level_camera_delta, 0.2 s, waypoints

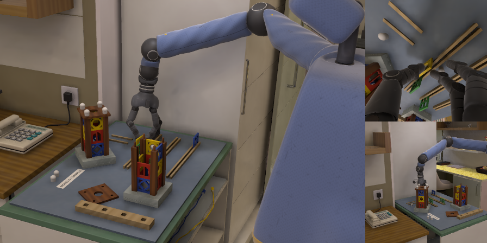R -137 864 1860, -10 98 -19, 96 15 25, 30, tips 0 -14 177, 15 57 178, -15 21 178. Base. Camera 930, 1 39 92, 100 -4 0

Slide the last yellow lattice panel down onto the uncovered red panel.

R500500500500500500493t500502499i500500500m500488498 B500500500
